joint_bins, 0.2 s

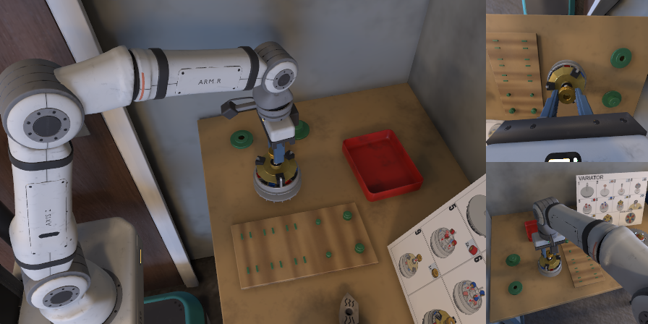R joints -18 16 96 0 68 -168, 536 159 132, 0 1 -100, -10 99 1, 31. Torso joints 330. Camera 435 -421 829, 3 63 -78, 98 -16 -9

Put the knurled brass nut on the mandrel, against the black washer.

127 131 133 126 122 136 1 128
